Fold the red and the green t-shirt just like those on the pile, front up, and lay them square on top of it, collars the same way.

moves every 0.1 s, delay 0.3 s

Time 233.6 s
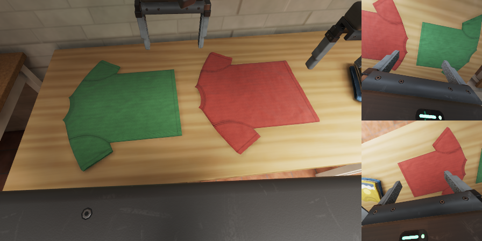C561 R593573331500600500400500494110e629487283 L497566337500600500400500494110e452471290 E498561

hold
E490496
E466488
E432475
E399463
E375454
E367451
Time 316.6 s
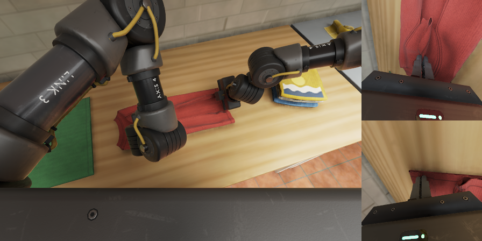C560 R539641363482583553526556421003e606551328 L467639327481579558525561425004e475538326 E500560

R501500498496500499500 L502500493491500497500
R501500497497500498500 L502500494492500497500
R500500498497500499500 L501500495492500497500
R500500498497500499500 L501500496494500498500
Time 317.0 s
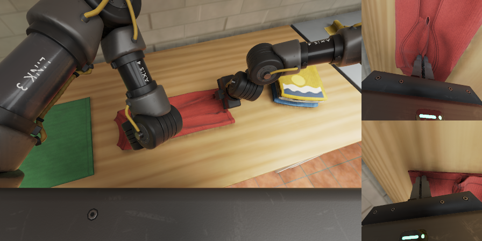C560 R539641362484586549526551418003e605550329 L468640324484586548527551418004e464535329 E500560

L501500497496500499500
L501500498498500499500
hold
hold
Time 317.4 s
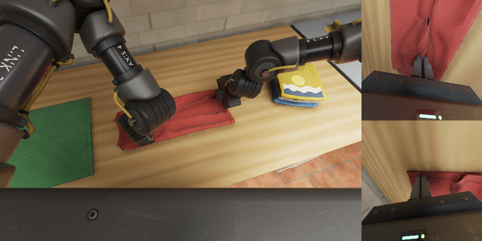C560 R539641361485588545527547416003e604549329 L469640323487591540529542414004e456533331 E500560

hold
hold
hold
hold
hold
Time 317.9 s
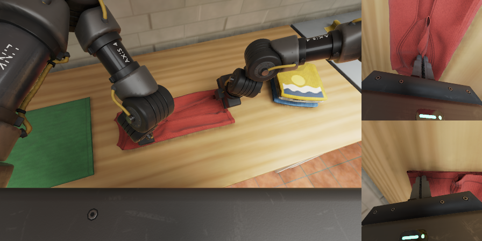C560 R539641361485588545527547416003e604549329 L469640322488591539529541413004e455533331 E500560

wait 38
R500500499497500499510 L500500499498500500490
R501500498495500498507 L501500498496500499510
R500500498492500498500 L501500497494500498506
R500500497491500497506 L500500497492500498513
R500499498490500497500 L500500497492500498500
R501499497490500497510e489490504 L501500497492500497513
R501499497489500497500 L501500496492500497500
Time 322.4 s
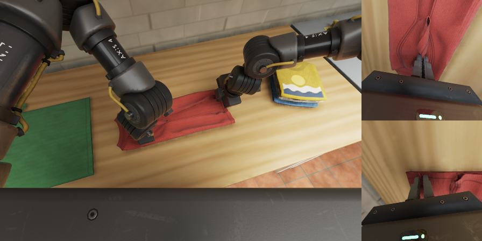C560 R539642360487592538528540413009e601547330 L469640322489594534529535411010e448532332 E500560

R501499497490500497503 L501499496492500497504
R501499498491500497500 L501499497493500498500
R501499498493500498500 L501500498494500498500
R500500498494500498500 L501500498495500498500
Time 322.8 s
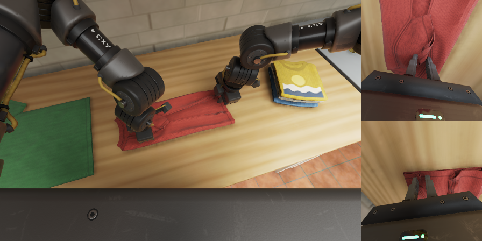C560 R540641359492597524530526408022e597544331 L470640320492597523530524408027e438532332 E500560

R501501498495500498500 L501501497495500499500
R501501497493500498500 L501501496493500498500
R501501496491500497500 L502502494491500497500
R501501495490500497500 L502501492490500497500
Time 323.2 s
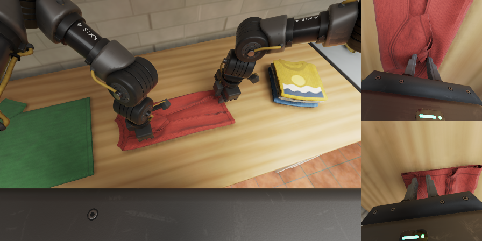C560 R540641358495599515531516406022e594543332 L470640319495599515531516406027e433532332 E500560

R501501495491500497500 L502501491491500497500
R502501494 L503500490
R503500493498500499500 L504500488498500499500
R503500492 L505500486
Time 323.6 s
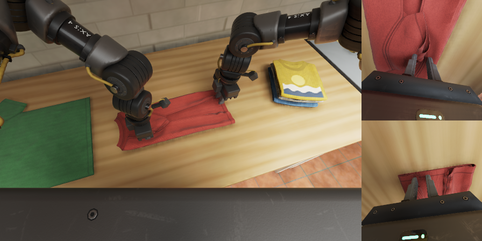C560 R541642357499600503531503405022e590543333 L471640317499600503531504405027e426534332 E500560

R503500492 L505500486
R502500492 L505500485
R502500492 L505500486
R502500492 L505500488
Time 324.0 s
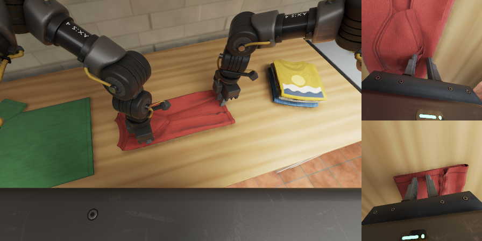C560 R541642354500600500531500405022e591543333 L472640312500600500531500405027e428535333 E500560

R503499492500500500503 L505499490
R503496493 L505496491
R503492495500500500504 L506492493
R502487495 L508488495
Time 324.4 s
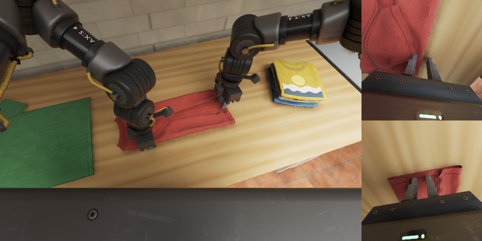C560 R542642351500600500531500405022e593543333 L475640307500600500531500405027e433536333 E500560

R503484495 L509484497
R503483494 L509483501
R505483493500500500504e507485496 L508482505500500500504
R506484491 L507483510
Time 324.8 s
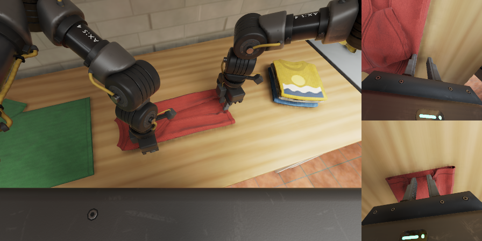C560 R543638349500600500531500405026e595540332 L477637305500600500531500405027e436532332 E500560

R507483490 L506482516500500500506e496479495
R508483488 L505482522
R510482488500500500504 L505481527
R511483487 L505481530
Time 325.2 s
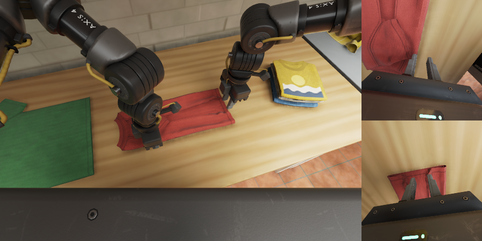C560 R546632346500600500531500405030e598535330 L480630307500600500531500405033e436525331 E500560

R510484488 L504482531500500500503
R508488490 L503486525
R505492494 L501491516
L500496508
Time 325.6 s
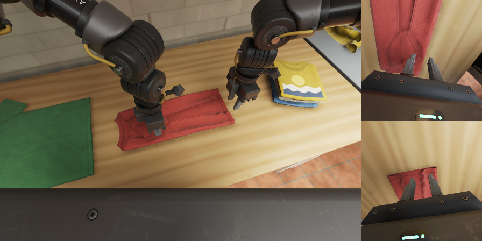C560 R550625341500600501531501405034e604530327 L482623318500600500531500405036e432518329 E500560

L500498504
hold
hold
hold
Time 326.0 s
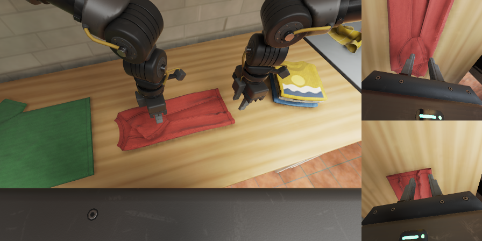C560 R551622339500600500531500405034e606529326 L483619324500600500531500405036e431517328 E500560

B500500495
B500500482
R501500499 L501500500 B500500463
B500500447
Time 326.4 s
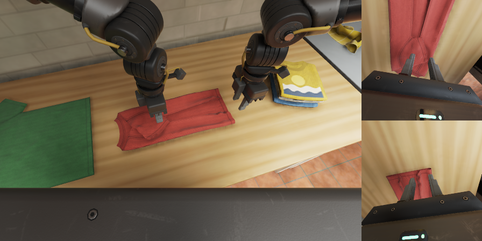C560 R551622339500600500531500405034e606529326 L483619324500600500531500405036e431517328 E500560

R503500499 B500500439
L502500499 B500500442
B500500453
B500500471
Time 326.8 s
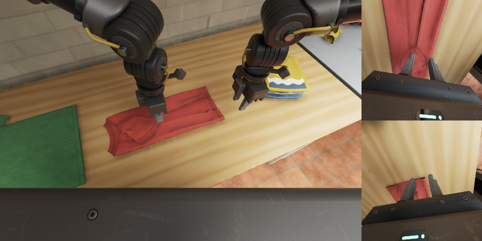C560 R552622339500600500531500405034e606529326 L483619324500600500531500405036e431517328 E500560

hold
R497500501 L497500500
R498500501
hold
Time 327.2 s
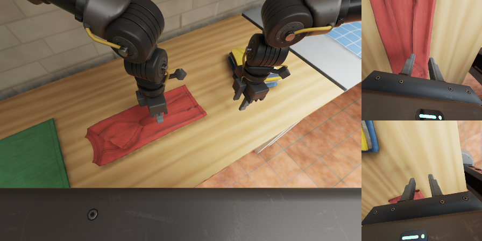C560 R552622339500600500531500405034e606529326 L483619324500600500531500405036e431517328 E500560

hold
R500500500500499500500 L500500501500499500500
R499500500500498500503 L499500504500498500500
R497500500501496500500 L498500507500495500500
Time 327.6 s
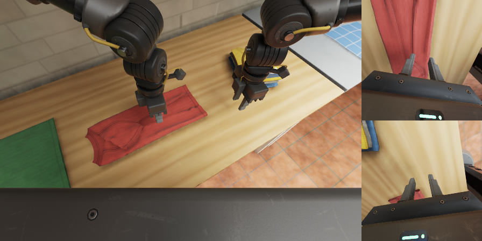C560 R551622339500600500531500405034e606529326 L483619324500600500531500405036e431517328 E500560

R496500501501493500500 L497500511499493500500
R494500501501490499500 L497500515499491500500
R493500501502488499500 L496500519499489500503
R492500501502486499500 L496501523500486501500
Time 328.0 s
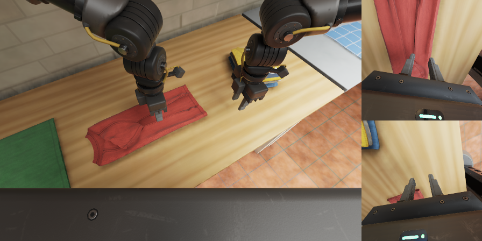C560 R551622339500600501536501407037e605529326 L482619327500600500537500407036e430517328 E500560

R491501502502484499503 L495501525499483501505
R490501502503483499500 L496501526499482501500
R490502502503482499500 L497501527499481500500
R489502501503481499500 L498502527499481500500
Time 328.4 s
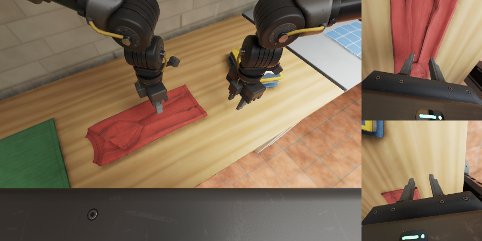C560 R547622340501600504553503415040e601529328 L480620335500600498553499415041e428519329 E500560

R489502501503481499503 L498502526499481500503
R489502501503481499500 L499502524499481501500
R489502501503481499500e490497503 L500502523500481501500
R490503501503481499500 L502503521500481501500
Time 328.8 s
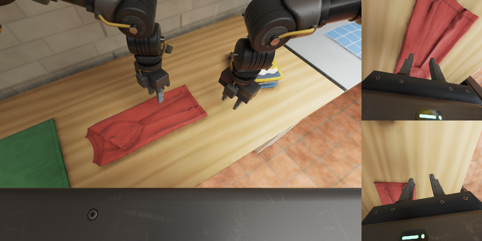C560 R543623340501600508573505432043e597529329 L479620346500600496574497433044e428522330 E500560

R490503501503481499503 L502503520499481500503
R489503500502481499500 L503503518499481500500
R489503500502481499500 L504503518499481500500
R489503501503481499500 L506504515499481501500
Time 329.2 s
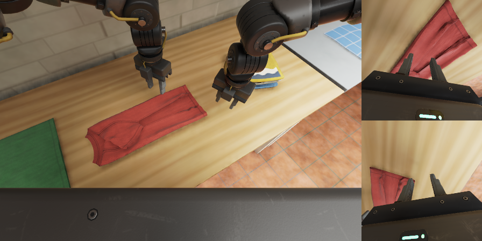C560 R539624341500599512589506454046e593528331 L479622355500600495589497455047e430526331 E500560

R489504501503481499504 L507504513499481501503
R489504500503481499500 L508504511499481501500
R489504500503481499500 L508504510499481500500
R489504500503482499500 L509505508499483500500
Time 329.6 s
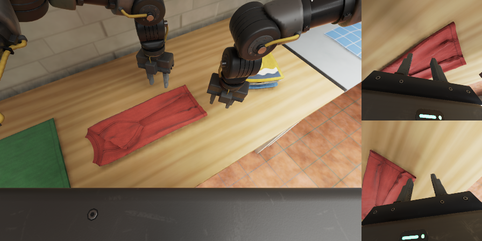C560 R534626341497599515598506479050e590530332 L481623361501600493598498480050e435530332 E500560

R489504500502484499500e492501502 L511505507500484500500
R489505500502486499500e492500502 L512506505500486501500
R490506500502487500500 L512508505499486501500
R489508499502487500500 L513509505499487501500
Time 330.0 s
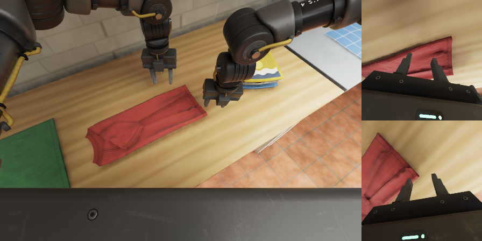C560 R530627341495598518600505504050e587531332 L485625365503600492600498504050e439534333 E500560

R489509499502486499500 L513511506499487500500
R488510499502486499500 L514512505500487500500
R489510500502487500500 L513513505500487500500
R489511499502488500500 L514513504499487500500
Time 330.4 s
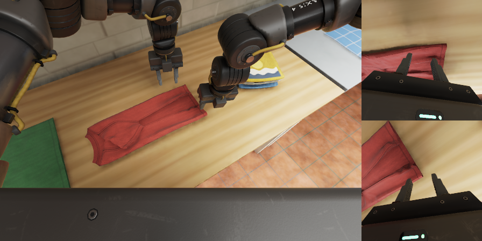C560 R526630341492598519597503523050e584533333 L490628367503600491597499523050e445538333 E500560

R491511499502488499500 L514513504499487500500
R491509499502489499500 L513512503500489500500
R492508499501491500500 L510510503500491501500
R493507498501492500500 L508508502500493500500
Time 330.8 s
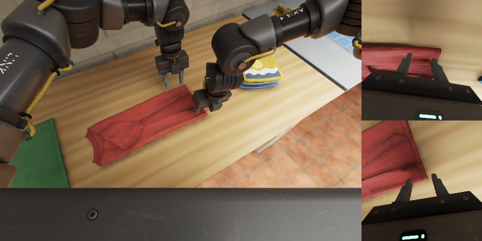C560 R521634340489597520592502540050e581536335 L495633369505599491592499540050e452544333 E500560

R495505499501494500500 L507507501500494500500
R497503499501496500500 L505505501500496500500
R498502500500498500500 L503503501
L502501500500499500500
